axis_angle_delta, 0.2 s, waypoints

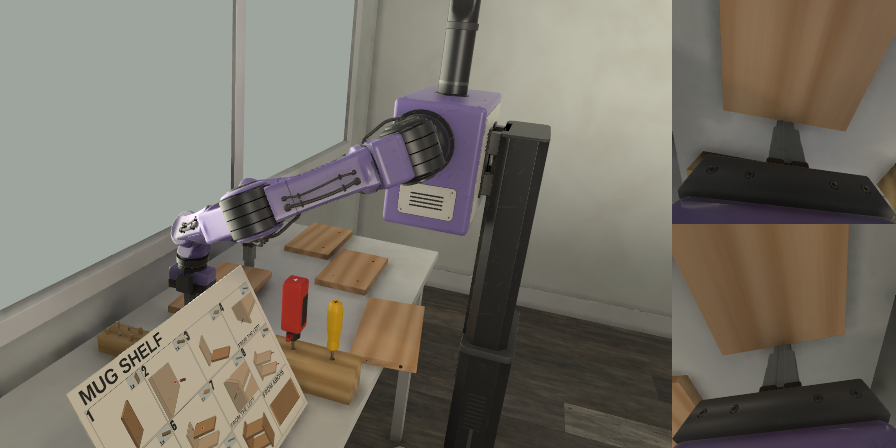R 564 -97 797, 0 -2 -100, 100 7 0, 0. L 541 214 797, 0 2 -100, -100 -8 0, 0. Base. Camera -124 1179 1458, 31 -89 -34, -93 -35 7

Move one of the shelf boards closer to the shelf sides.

right position: -0.3 -1.2 1.5; rotation: 0.12 0.00 0.99 8.6; gripper: 0.0
left position: -4.2 -3.7 1.5; rotation: -0.13 0.00 0.99 7.6
base: 0.0 0.0 0.0
